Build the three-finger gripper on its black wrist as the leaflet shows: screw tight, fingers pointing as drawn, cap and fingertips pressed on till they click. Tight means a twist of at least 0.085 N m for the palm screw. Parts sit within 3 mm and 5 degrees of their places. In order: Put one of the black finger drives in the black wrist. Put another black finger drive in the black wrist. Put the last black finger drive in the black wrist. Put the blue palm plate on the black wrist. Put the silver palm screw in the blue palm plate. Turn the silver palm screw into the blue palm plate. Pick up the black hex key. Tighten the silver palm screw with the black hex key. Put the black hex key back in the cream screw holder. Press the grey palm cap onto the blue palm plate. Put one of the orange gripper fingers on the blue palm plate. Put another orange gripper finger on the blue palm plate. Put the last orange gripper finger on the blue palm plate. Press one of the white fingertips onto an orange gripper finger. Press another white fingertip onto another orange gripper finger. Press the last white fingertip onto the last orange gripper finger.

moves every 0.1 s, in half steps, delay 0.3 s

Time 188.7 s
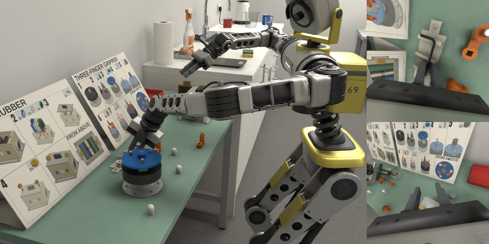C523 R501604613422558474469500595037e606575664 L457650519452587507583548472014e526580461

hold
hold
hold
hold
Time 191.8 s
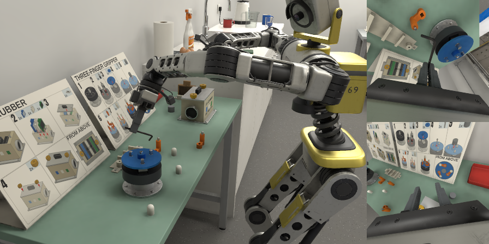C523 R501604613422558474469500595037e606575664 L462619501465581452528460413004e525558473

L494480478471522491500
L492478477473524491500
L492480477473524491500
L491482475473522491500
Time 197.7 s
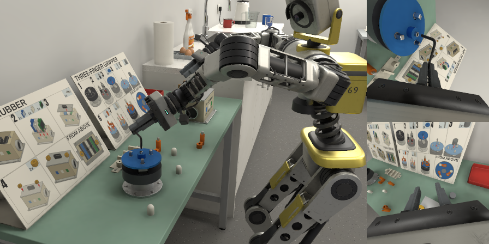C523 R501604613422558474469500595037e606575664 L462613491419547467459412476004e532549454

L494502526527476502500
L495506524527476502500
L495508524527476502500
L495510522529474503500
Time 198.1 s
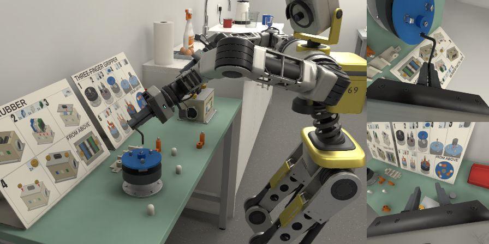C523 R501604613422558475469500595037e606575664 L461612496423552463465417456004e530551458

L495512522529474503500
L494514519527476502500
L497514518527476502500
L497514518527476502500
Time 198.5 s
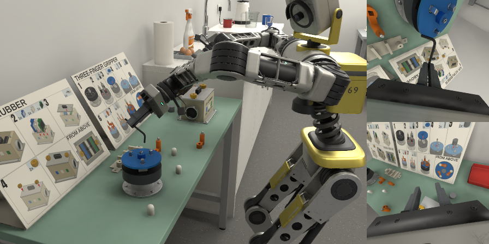C523 R501604613422558474469500595037e606575664 L459613501430559460477428434004e528554462

L498516516528476500500
L496516516528476500500
L496516516529474503500
L498518516529474503500
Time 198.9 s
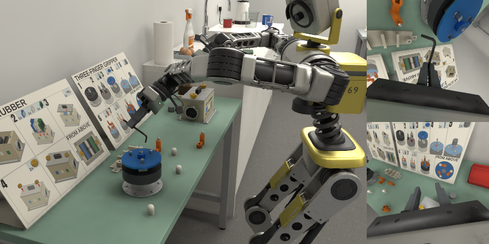C523 R501604613422558474469500595037e606575664 L459616505436566461491443418004e526558466

L498518514527476502500
L498518514527476502500
L498518514527474502500
L498520514529474503500
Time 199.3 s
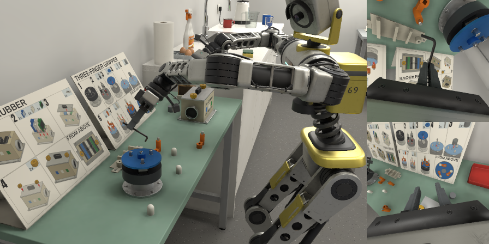C523 R501604613422558474469500595037e606575664 L458620508442573464509462408004e525562468

L497520512529476503500
L498520510527476502500
L498520510527476502500
L499520513528476500500
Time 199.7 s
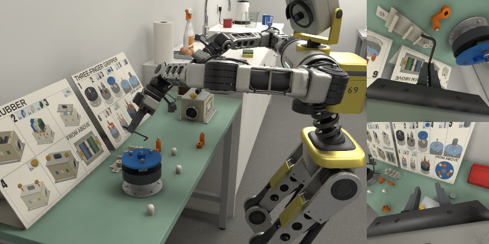C523 R501604613422558474469500595037e606575664 L458624511447579469527481406004e524566468

L498520510528474500500
L498522510529474503500
L498522510529474503500
L499522508527476502500
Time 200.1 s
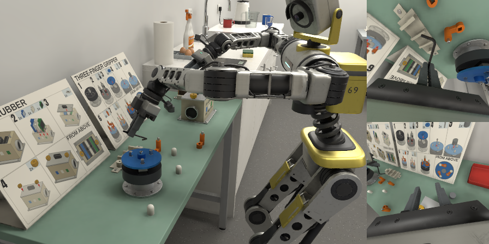C523 R501604613422558474469500595037e606575664 L457629514451584477544501410004e524570468

L499522508527476502500
L499524508527476502500
L499524508527474502500
L499526508529474503500
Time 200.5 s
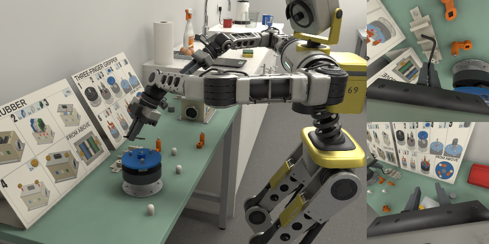C523 R501604613422558474469500595037e606575664 L457633516454587486560519422004e524574466

L499526508529476503500
L500528506527476502500
L498526504527476502500
L498526504523480501500
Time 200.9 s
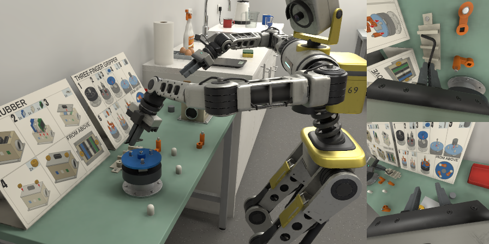C523 R501604613422558474469500595037e606575664 L457638517454589494571533438004e525579463

L499522502519484501500
L499516502514488502500
L501514503510490502500
hold
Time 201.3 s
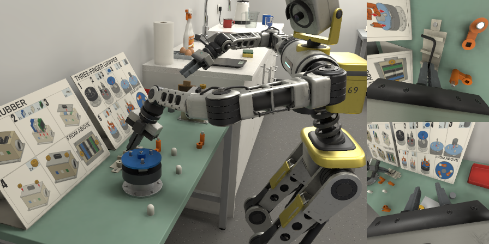C523 R501604613422558474469500595037e606575664 L456644519453588505581545462004e526584460

hold
L500500500
hold
hold
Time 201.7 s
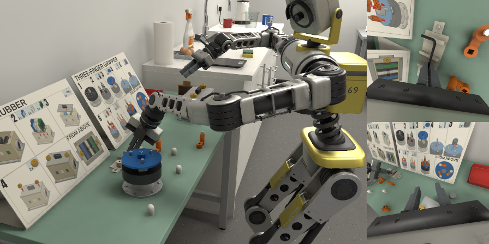C523 R501604613422558474469500595037e606575664 L456647519451587508583549471004e527586459

L500508500501500498500
L500516500
L500518500
L500514500
L498508499
hold
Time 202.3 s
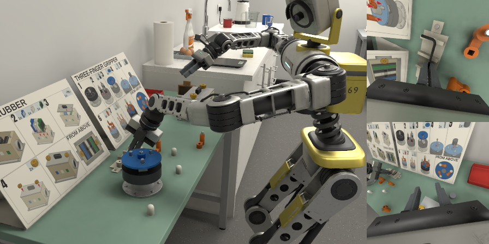C523 R501604613422558474469500595037e606575664 L456649519452587508583548472004e527587459

hold
L500502500
L500500500500500500510
L500500500500500500509
hold
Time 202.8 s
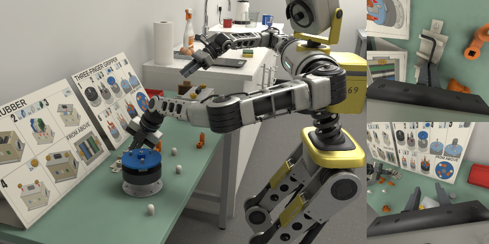C523 R501604613422558474469500595037e606575664 L456650519452587508583548471004e527588460

hold
L500496500
L507486499
L516470498503498499500
L525456493507494499500
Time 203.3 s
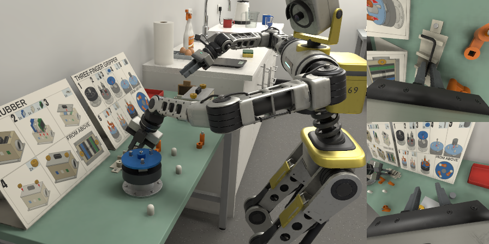C523 R501604613422558474469500595037e606575664 L456650519452587508583548471013e527588460

L530448489513488499500
L533448481520484499500
L532450474524480499500
L530458469527476498500
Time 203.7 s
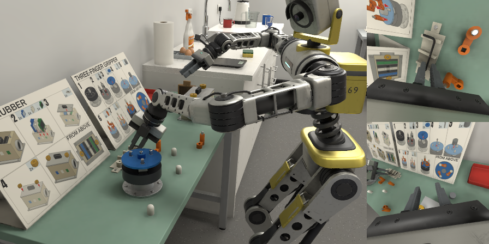C523 R501604613422558474469500595037e606575664 L460643518452587510584549476013e528585456

L526464467529476499500
L524470467529476499500
L522472466527476498500
L522472466527478498500
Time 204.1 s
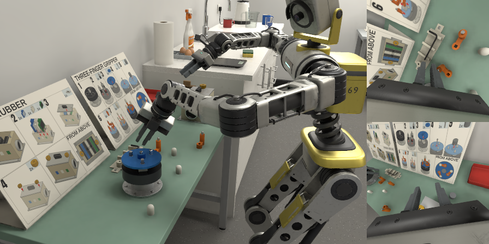C523 R501604613422558474469500595037e606575664 L467633512450585518586551498013e532583444

L521474465527478498500
L521476465529476499500
L521476465527476498500
L519476464527476498500
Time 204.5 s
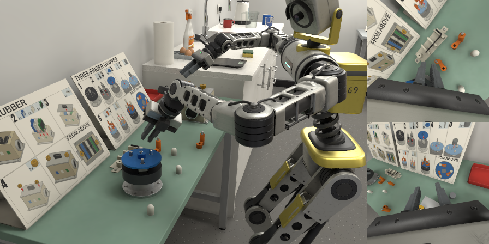C523 R501604613422558474469500595037e606575664 L472627505447581526585548523013e540583432

L519476464527476498500
L519476464528478500500
L519476464528478500500
L519476463527476498500
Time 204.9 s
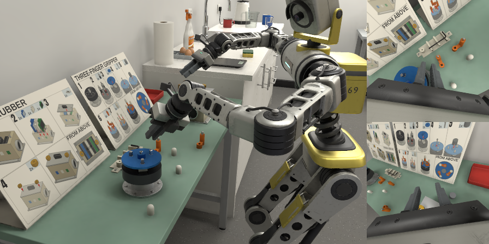C523 R501604613422558474469500595037e606575664 L476622497443576532579539547013e549583423

L519476463527476498500
L520474461527478498500
L521472459527478498500
L522470457526476500500
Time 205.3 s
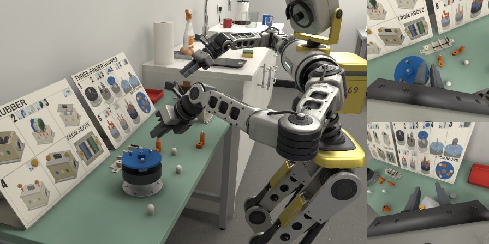C523 R501604613422558474469500595037e606575664 L480616489438569536569527567013e559582415

L524470458526478500500
L522472461522482500500
L519476464518486499500
L515480474513488499500
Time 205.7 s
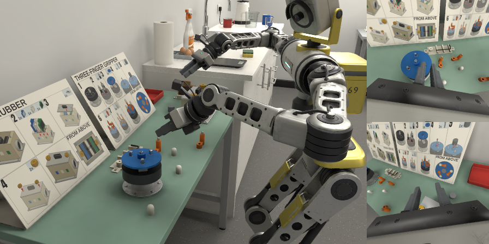C523 R501604613422558474469500595037e606575664 L485610481431562538556512582013e571579409

L512484481509492499500
L506490490504496500500
L502496494
hold
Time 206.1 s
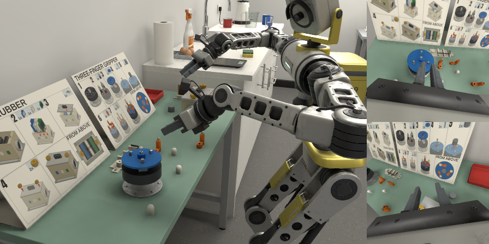C523 R501604613422558474469500595037e606575664 L489605474428558538547501588013e582575406

hold
hold
B500500507
B500500520
L499500497 B500500536
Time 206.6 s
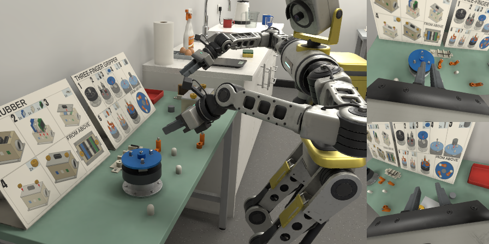C523 R501604613422558474469500595037e606575664 L489604473428558538546500589013e584574405

R499500497 B500500549
L502500496 B500500560
B500500567
B500500572
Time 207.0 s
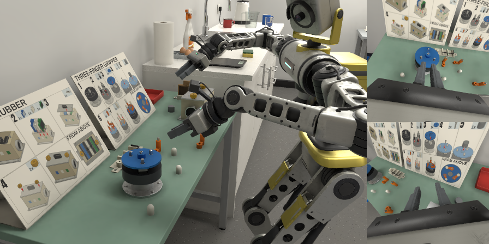C523 R495604605424558469462500593037e599575663 L494604464425558533540500592013e591574404

R499500497 B500500574
B500500573
R500498500 B500500568
B500500559
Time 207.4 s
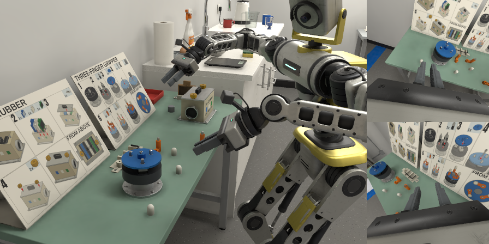C523 R483604579432558454444500583037e574575658 L511604440420558517520500598013e617574402

R501500503 B500500549
B500500536
L499500502 B500500522
R501500503 L497500501
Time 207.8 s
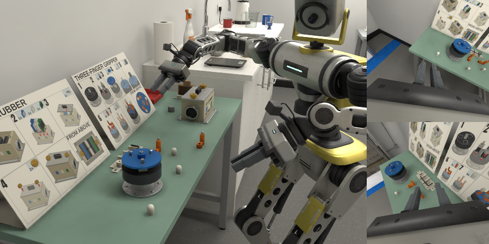C523 R477604553442558442429500571037e549575647 L530604422418558501501500600013e643574405

R500500504 L497500503
hold
L500500500
hold
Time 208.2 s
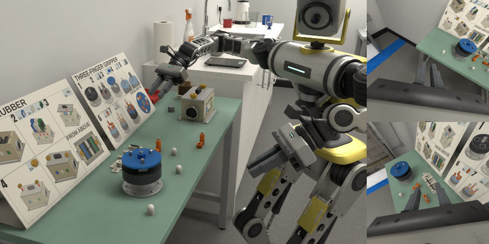C523 R476604545446558439426500567037e541575642 L537604418418558497496500600013e653574407

hold
R503506520500498500500 L500500500
R506512543501496498520
R511516569503492499500
R513520585503490499500
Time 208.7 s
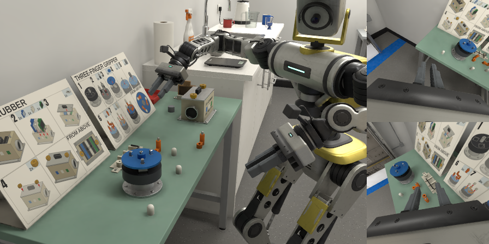C523 R476604546446558439425501567037e542575642 L536604418418558497496500600013e652574407

R510524597503490499500e575454524
R511524600504488500500e570476520
R513524600504486500500
R516524599503484497500
